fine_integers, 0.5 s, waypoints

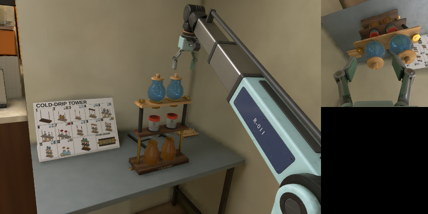R 761 -160 1283, 18 -4 -98, 22 97 0, 75. Camera -78 466 1433, 81 -50 -32, -50 -86 9
76089,-16021,128346,3323,29408,-266,7500

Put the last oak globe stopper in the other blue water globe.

70281,-14723,127945,3336,29502,-231,8047
